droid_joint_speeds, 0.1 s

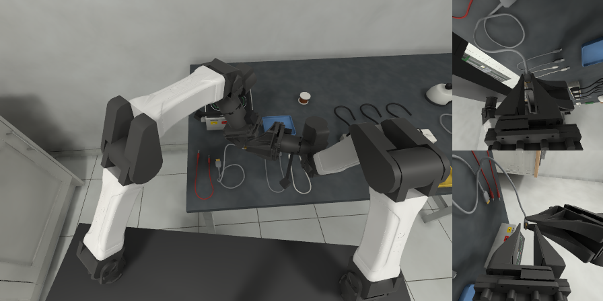R joints 15 31 131 -59 30 78, 408 -35 131, 25 96 -12, 4 12 99, 24. L joints 35 41 59 71 61 -70, 418 -6 133, -17 -47 -86, 96 -30 -2, 14. Camera 24 6 693, 55 4 -84, 8 -100 0

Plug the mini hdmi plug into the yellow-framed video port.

[0.02, 0.00, -0.01, 0.00, 0.02, 0.01, 0.68, 0.00, 0.00, 0.00, 0.00, 0.00, 0.00, 0.95]
